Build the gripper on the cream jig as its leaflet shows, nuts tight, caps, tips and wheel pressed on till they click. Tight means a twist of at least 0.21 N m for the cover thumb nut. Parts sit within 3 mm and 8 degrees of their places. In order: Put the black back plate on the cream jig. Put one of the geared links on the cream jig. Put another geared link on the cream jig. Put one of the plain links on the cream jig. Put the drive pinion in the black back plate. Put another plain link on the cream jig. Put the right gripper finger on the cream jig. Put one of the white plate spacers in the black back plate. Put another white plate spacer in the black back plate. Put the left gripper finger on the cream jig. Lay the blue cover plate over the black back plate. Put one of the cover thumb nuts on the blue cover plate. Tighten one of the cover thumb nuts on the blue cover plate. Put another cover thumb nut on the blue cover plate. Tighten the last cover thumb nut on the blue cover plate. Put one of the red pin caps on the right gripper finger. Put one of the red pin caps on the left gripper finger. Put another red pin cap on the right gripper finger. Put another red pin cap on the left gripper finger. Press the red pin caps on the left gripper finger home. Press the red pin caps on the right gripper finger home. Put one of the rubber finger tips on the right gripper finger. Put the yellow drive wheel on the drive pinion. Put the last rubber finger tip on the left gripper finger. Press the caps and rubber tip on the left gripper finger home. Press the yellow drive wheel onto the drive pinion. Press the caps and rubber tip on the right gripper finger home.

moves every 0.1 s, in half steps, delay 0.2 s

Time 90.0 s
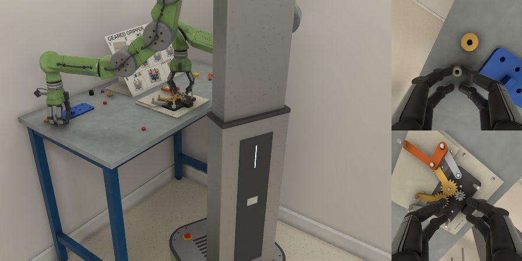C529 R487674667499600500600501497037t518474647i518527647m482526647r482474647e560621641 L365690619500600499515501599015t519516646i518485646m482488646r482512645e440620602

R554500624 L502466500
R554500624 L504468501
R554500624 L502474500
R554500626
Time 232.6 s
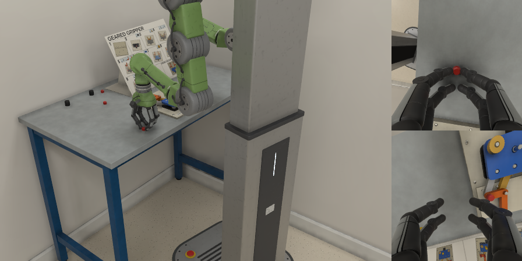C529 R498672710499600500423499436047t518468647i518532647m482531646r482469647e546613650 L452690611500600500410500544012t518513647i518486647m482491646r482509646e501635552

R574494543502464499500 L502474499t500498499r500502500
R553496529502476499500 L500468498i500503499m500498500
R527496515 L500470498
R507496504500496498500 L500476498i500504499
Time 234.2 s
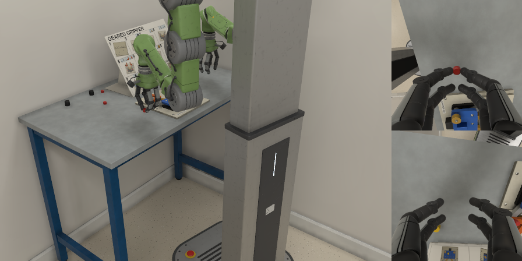C529 R517671721500600500449500414047t518468647i518532647m482531646r482469647e553611653 L454675627499600500436500577012t518514647i518486647m482490646r482511646e492636561

L519498624502594499500
L516502596502570500500
L511504564504546501500
L505504530504522499500
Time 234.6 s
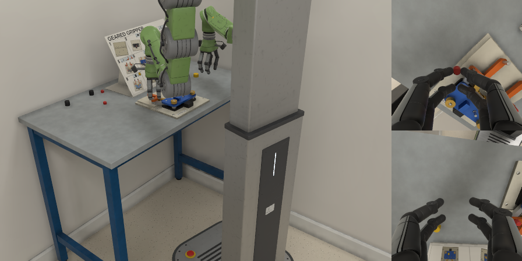C529 R518671722500600500449500414047t518468647i518532647m482531646r482469647e554611653 L458675654500600499501501600012t518514647i518486647m482491646r482510646e484634582

hold
hold
hold
hold
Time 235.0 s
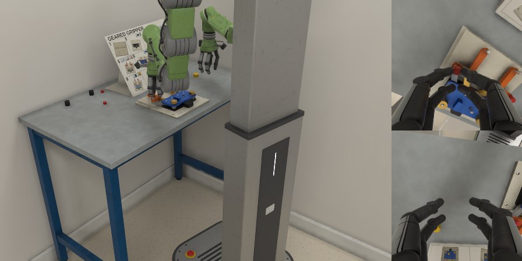C529 R518671721499600500449499414047t518468647i518532647m482531646r482469647e554611653 L459676660500600500515500599012t518514647i518486647m482491646r482510646e483632589

hold
L501504496
L499508494
L499510494
L501508496
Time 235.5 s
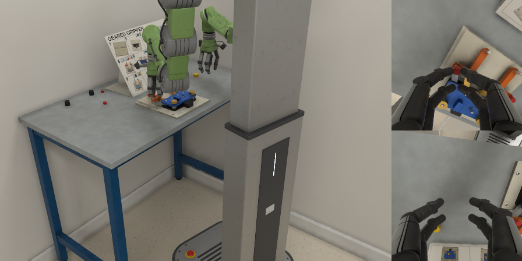C529 R518671721499600500449499414047t518468647i518532647m482531646r482469647e554611653 L459677660500600500515500599012t518514647i518486647m482491646r482510646e483632588

L500508498
L500508498
L500508498
hold
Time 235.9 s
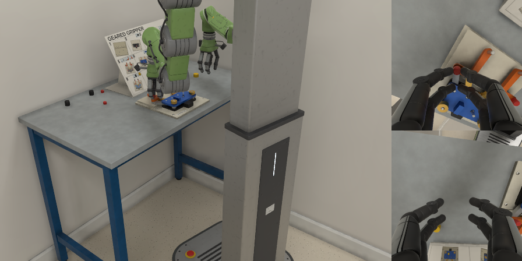C529 R518671721499600500449500414047t518468647i518532647m482531646r482469647e554611653 L459679660500600500515500599012t518514647i518486647m482491646r482510646e483632588

L500502498
hold
hold
hold
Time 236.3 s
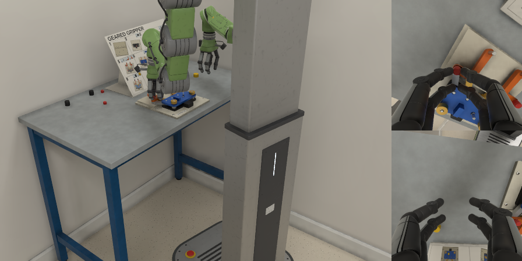C529 R518671721499600500449499414047t518468647i518532647m482531646r482469647e554611653 L459680660500600500515500599011t518514647i518486647m482491646r482510646e483632587

Lt500498500i500502500
L500502498t500499500i500501500
Lt500501500i500499500m500499500r500501500
Lt500502500i500498500m500498500r500502500
L500498498t500503500i500498500m500497500r500503500
L500494498t500504500i500497500m500496500r500504500
L500482498t500509500i500492500m500489501r500510501
L497470497t500509500i500491500m500487501r500512501
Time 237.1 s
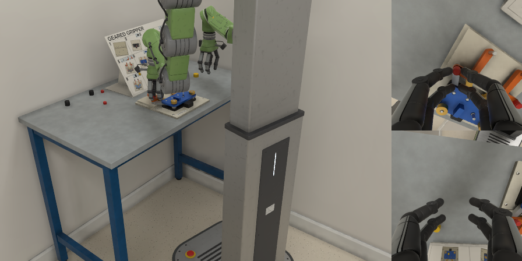C529 R518671721499600500449499414047t518468647i518532647m482531646r482469647e554611653 L459680660500600500515500599015t518515647i518484647m482489646r482511646e483632587

L480468491500496500500
L457474481500490500500m500494500r500506500
L423480469498478500500
L392484460498466500500
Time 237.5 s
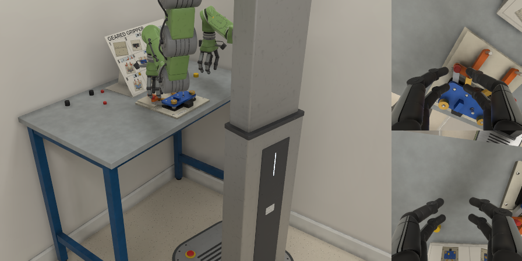C529 R518671721499600500449499414047t518468647i518532647m482531646r482469647e554611653 L458675659500600500514499599033t518525647i518476647m482477647r482523647e482632588

L377486456500460500500
L379488454500460502500
L404490462500470502500
L432490473500480502500
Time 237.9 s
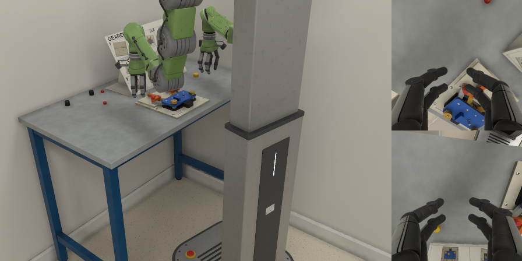C529 R518671721499600500449499414047t518468647i518532647m482531646r482469647e554611653 L438672653501600500493500600035t518526647i518474647m482475646r482525646e476631589

L467494484
hold
hold
hold
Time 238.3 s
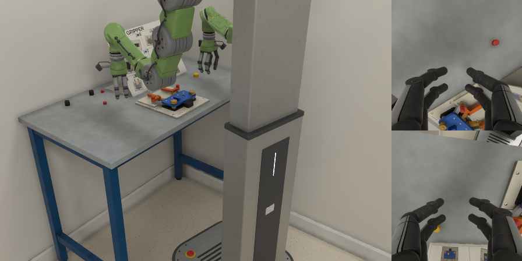C529 R517671721500600500449500414047t518468647i518532647m482531646r482469647e554611653 L423671647501600500477500597035t518526647i518474647m482475646r482525646e470629589

hold
hold
B503500500
B511499500
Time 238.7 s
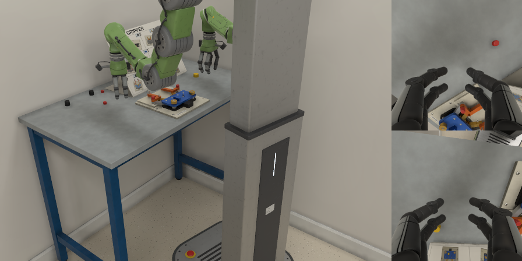C529 R518671721499600500449500414047t518468647i518532647m482531646r482469647e554611653 L423671647500600500477500597035t518526647i518474647m482475646r482525646e470629589

B523498499
B534498498
B542497498
B548497498
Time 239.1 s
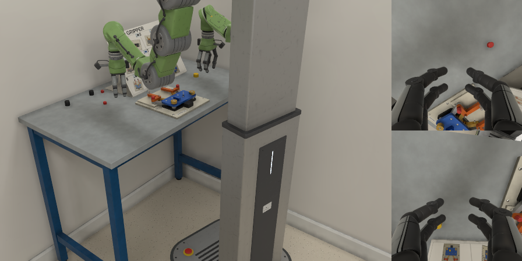C529 R515670725499600500448500414047t518468647i518532647m482531646r482469647e551611657 L420670651500600501478499597035t518526647i518474647m482475646r482525646e467629593

B549497498
B545497498
B538497499
B529498499
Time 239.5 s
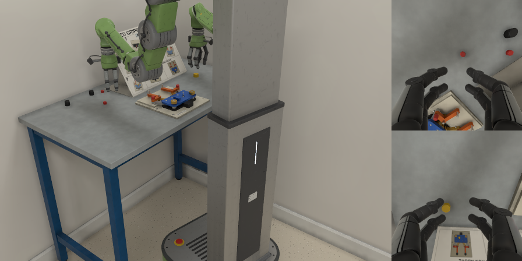C529 R503671743500600499448499415047t518468647i518532647m482531646r482469647e541611672 L408671669500600500478500598035t518526647i518474647m482475646r482525646e456629609

B517499499
hold
hold
hold
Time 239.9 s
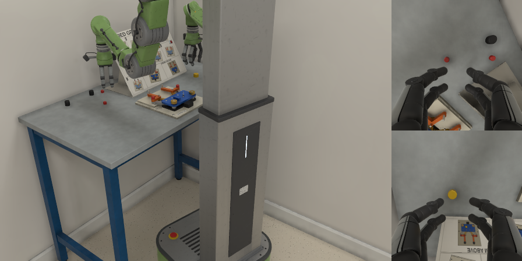C529 R498671752500600500448499415047t518468647i518532647m482531646r482469647e534611681 L403671678500600500479500598035t518526647i518474647m482475646r482525646e450629619

hold
hold
hold
hold
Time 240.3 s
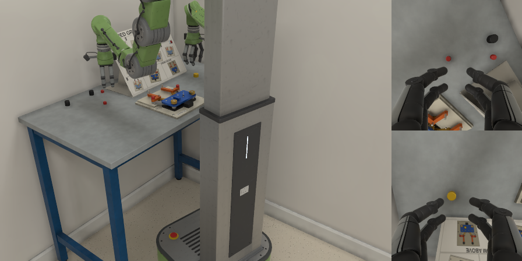C529 R499671750499600500448500415047t518468647i518532647m482531646r482469647e534611682 L403670677500600500479500598035t518526647i518474647m482475646r482525646e450629619

hold
hold
R501520502 L491502502500510500500
R499544512 L479510511500524500500
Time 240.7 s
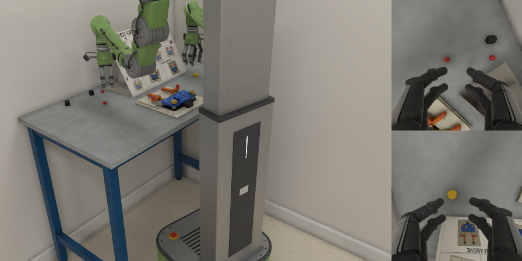C529 R498671751500600500448499415047t518468647i518532647m482531646r482469647e534611682 L403671678500600500479500598035t518526647i518474647m482475646r482525646e449629619

R498558518500502500500 L470516522500550500500
R498554518 L467520527500574500500
R500534510 L468520531502594500500
R502510500502500500500 L473518535502602500500
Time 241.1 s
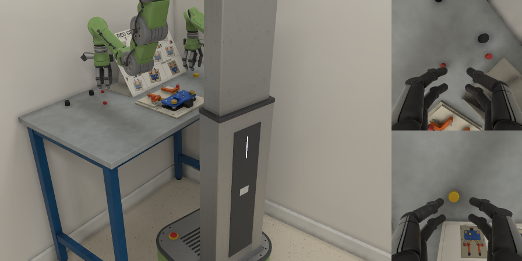C529 R498680754500600499447499415048t518468647i518532647m482531646r482469647e533613684 L398673681500600499504501600035t518526647i518474647m482475646r482525646e447627622

L479518536502604500500
L485518537501604502500
L487520538502600500500
L489522538502592500500
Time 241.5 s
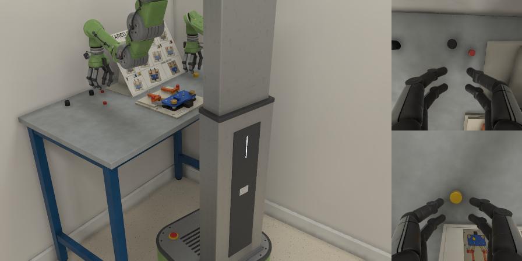C529 R498683755500600500447500415048t518468647i518532647m482531646r482469647e533614685 L393678689501600499568500573035t518526647i518474647m482475646r482525646e442623628

L493520531502570500500
L497518520502546500500
L499510506504524501500
hold
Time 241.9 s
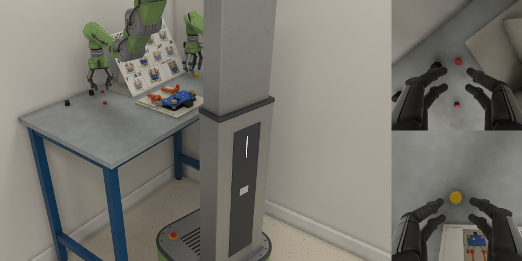C529 R498683755500600500447500415048t518468647i518532647m482531646r482469647e533614685 L391682696501600499597500523035t518526647i518474647m482475646r482525646e438618635

L501498496
hold
L500502500t500496499i500504499m500502500r500498500
R500500500 L501516502498498501500t500490499i500509499m500508500r500492500
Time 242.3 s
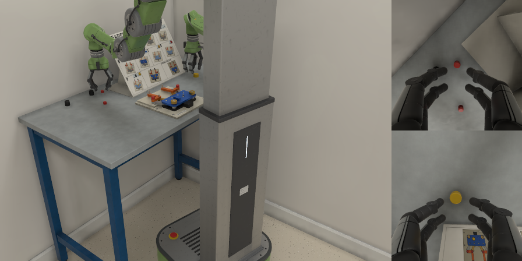C529 R498683754500600500447500415048t518468647i518532647m482531646r482469647e533614685 L391683696500600501599500517035t518526647i518474647m482475646r482525646e438618635

L501528506t500488500i500513500m500512500r500488500
L501532504500498500500t500498500i500502500m500502500r500498500
L500524500t500498499i500504499m500504499r500496499
L503512497t500497500i500503500m500502500r500498500
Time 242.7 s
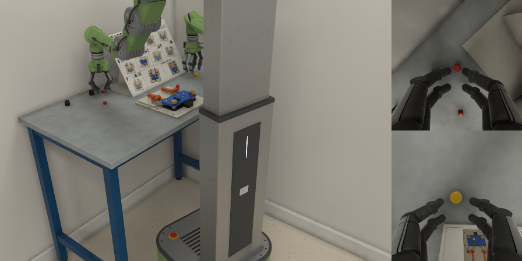C529 R498683755500600500447500415048t518468647i518532647m482531646r482469647e533614685 L390688698500600499598500518016t518515647i518484647m482483647r482517647e437617636

Li500504500m500504500r500496500
L503500497m500504501r500496501
Lt500499499i500503499m500502499r500498499
hold
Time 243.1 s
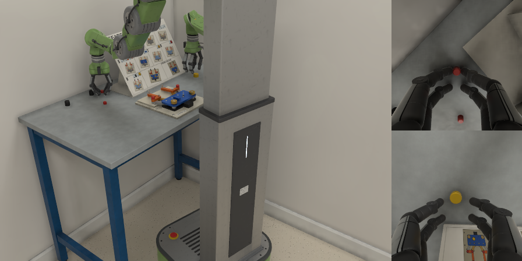C529 R498683755500600500447500415048t518468647i518532647m482531646r482469647e533614685 L390690698500600500598500518013t518514647i518485647m482485646r482515646e437616637

Lt500497499i500506499m500503499r500497499
Li500505499
hold
L501498496
L501496496
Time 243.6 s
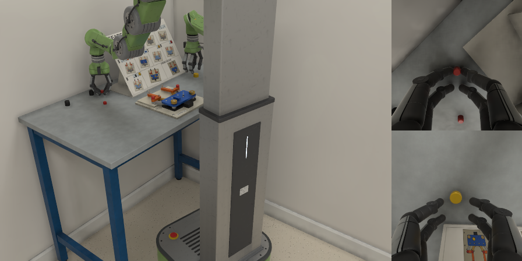C529 R498683755500600500447500415048t518468647i518532647m482531646r482469647e533614685 L390690698500600500598500518012t519514647i518486647m482489646r482512646e437617637

L500488498
L502480499
L502472499
L502468499
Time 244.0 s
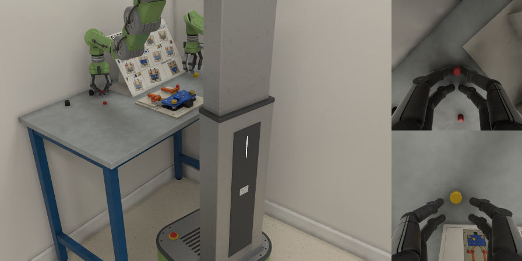C529 R498683755500600500447500415048t518468647i518532647m482531646r482469647e533614685 L390689698500600500598500518012t519514647i518486647m482490646r482511646e437617636

L500468498
L500476498
L500486498
hold
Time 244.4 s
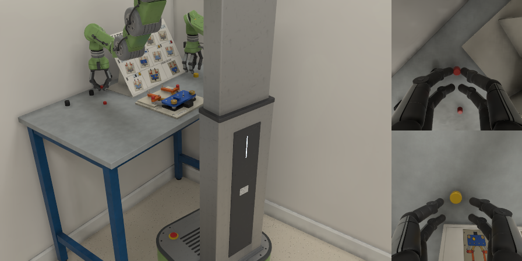C529 R498683755500600500447500415048t518468647i518532647m482531646r482469647e533614685 L391683698500600500598500518012t519514647i518486647m482490646r482511646e438617636

hold
L503478488
L508460475500496500500
L521458439500486500500
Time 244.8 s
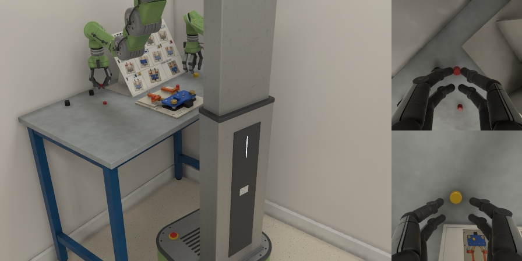C529 R498683755500600500447500415048t518468647i518532647m482531646r482469647e533614685 L390682698500600500598500518012t519514647i518486647m482490646r482511646e438617636

L537468406498474500500
L562482389498470500500
L583492395498476500500
L607500415498490500500
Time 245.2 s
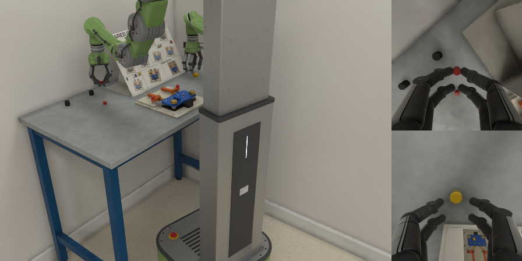C529 R498683755500600500447500415048t518468647i518532647m482531646r482469647e533614685 L394674687499600500596500527012t519514647i518486647m482490646r482511646e443623627

L624500439499504498500
L635502469499512498500
L638502492497514497500
L639502511497506497500
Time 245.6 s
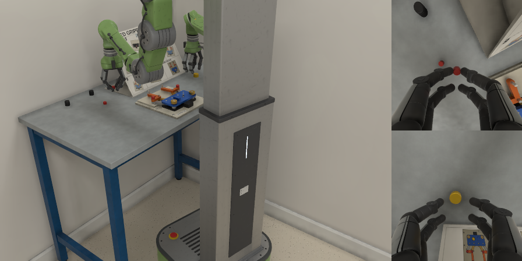C529 R498683754500600500447500415048t518468647i518532647m482531646r482469647e533614685 L414673669499600501594501535012t519514647i518486647m482490646r482511646e459632609

L639500521499498498500
L639502531500492498500
L635500537500492498500
L628502539500492498500
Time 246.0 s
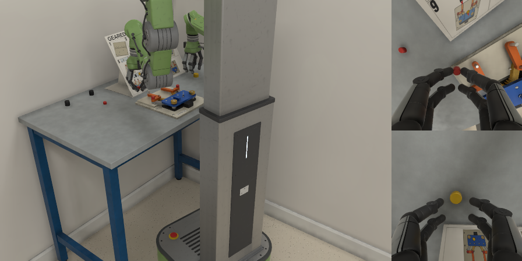C529 R498683755500600500447500415048t518468647i518532647m482531646r482469647e533614685 L443673670499600500595501531012t519514647i518486647m482490646r482511646e468634601

Re500502502 L618506539500494498500e512490528
L591512532501496496500
L560514523
L531510509500498498500
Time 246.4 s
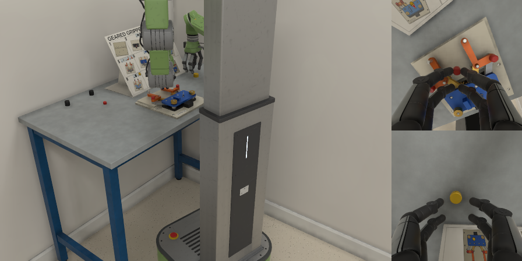C529 R498683755500600500447500415048t518468647i518532647m482531646r482469647e533615685 L468674678499600499593502536012t519514647i518486647m482490646r482511646e470633604

L510502500
hold
L499500498502500499500
hold
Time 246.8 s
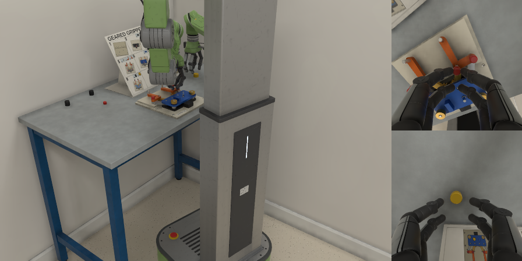C529 R498683755500600500447500415048t518468647i518532647m482531646r482469647e533615685 L477676681499600499593501537012t519514647i518486647m482490646r482511646e471633607

hold
L500502500
L500506502
L500508500
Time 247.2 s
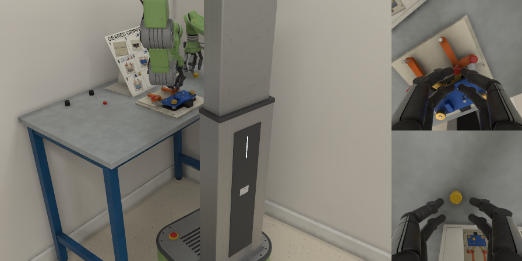C529 R498683755500600500447500415048t518468647i518532647m482531646r482469647e533615685 L477676681500600500593500537012t519514647i518486647m482490646r482511646e471633606

L500508498
L500508498
L500508498
L500508498
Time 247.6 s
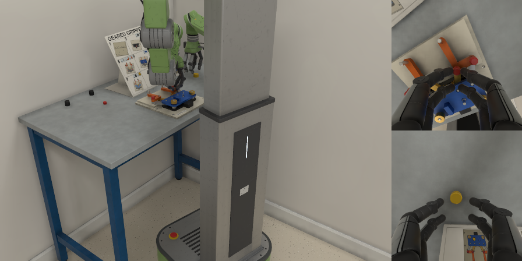C529 R498683755500600500447500415048t518468647i518532647m482531646r482469647e533615685 L477678681500600500593500537012t519514647i518486647m482490646r482511646e471633606

hold
L501502496
hold
hold
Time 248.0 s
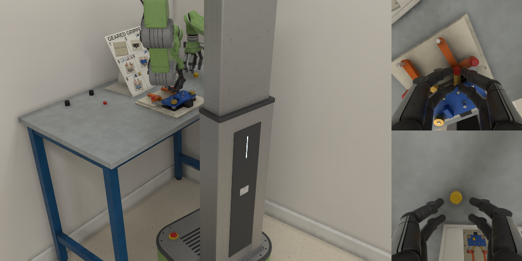C529 R498683755500600500447500415048t518468647i518532647m482531646r482469647e533615685 L477680682500600500593500537012t519514647i518486647m482490646r482511646e471633606

hold
L499500498i500504499
L499502498t500499500i500501500
Lt500501500i500499500
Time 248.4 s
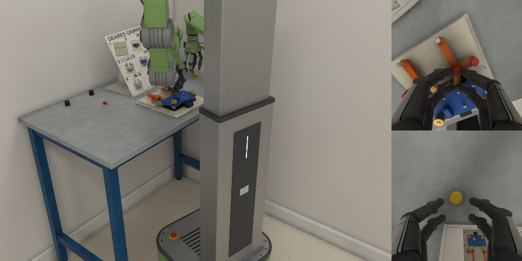C529 R498683755500600500447500415048t518468647i518532647m482531646r482469647e533615685 L477680681500600500593500537012t519514647i518486647m482490646r482511646e471633606

L500500498t500501500i500499500m500498500r500502500
L500498498t500502500i500498500m500497500r500503500
L500494498t500503500i500497500m500497500r500503500
L500482498t500506500i500495500m500494500r500506500
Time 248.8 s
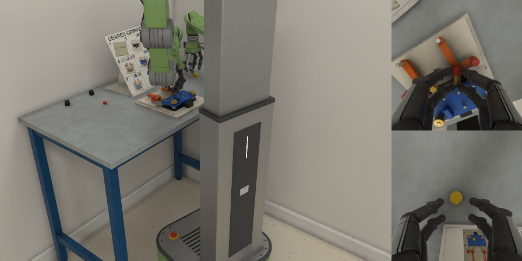C529 R498683755500600500447500415048t518468647i518532647m482531646r482469647e533615685 L476680681500600500593500537014t519515647i518485647m482489646r482511646e471633606

L497472497t500510500i500491500m500488501r500511501
L481472493500496500500r500510501
L458480488500492500500t500504500r500507501
L422488481500484500500r500504500
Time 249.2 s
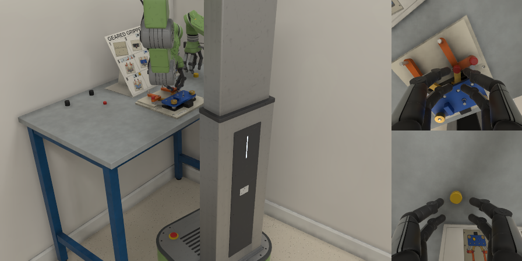C529 R498683755500600500447500415048t518468647i518532647m482531646r482469647e533615685 L476677681500600500593500537026t519521647i518479647m482482646r482518646e471633607

L391494474500478500500m500498500r500502500
L371496471500472500500
L366498468500468502500
L364500467500464502500
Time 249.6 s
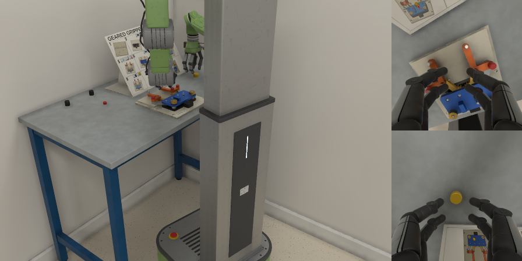C529 R498683755500600500447500415048t518468647i518532647m482531646r482469647e533615685 L462674679501600500589499546035t519526647i518475647m482475646r482525646e469633604

L364500467500464502500
L363500469500464502500
L363502469497466503500
L371514471497468503500
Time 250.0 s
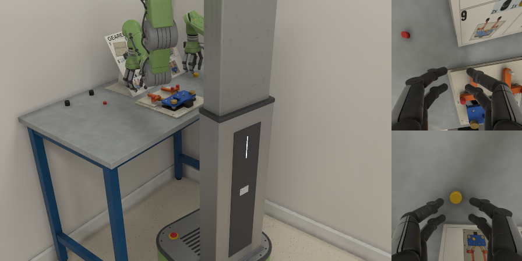C529 R498683755500600500447500415048t518468647i518532647m482531646r482469647e533615685 L434674673501600500575499566035t519526647i518474647m482475646r482525646e465632605

L385530472499472504500
L424542482501478502500
L464544489501486502500
L491528496
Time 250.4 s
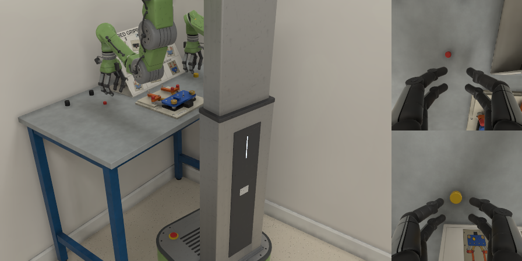C529 R498683755500600500447500415048t518468647i518532647m482531646r482469647e533615685 L408677667501600499558500581035t519526647i518474647m482475646r482525646e456631610

hold
hold
hold
L500518502500500502500t500497499i500504499m500502500r500498500
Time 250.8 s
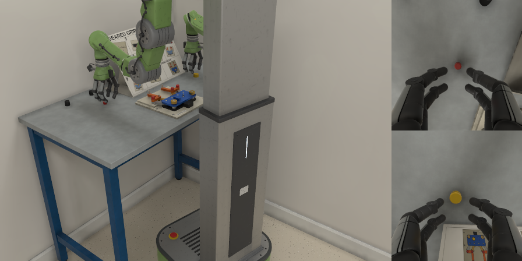C529 R498683754500600500447500415048t518468647i518532647m482531646r482469647e533615685 L403683666501600500553500585035t519525647i518474647m482475646r482525646e455631610

L499534504t500491499i500510499m500508500r500492500
L500534502t500488500i500512500m500512500r500488500
L500524500t500497500i500501500m500503500r500498500
Lt500499500i500504499m500504499r500496499
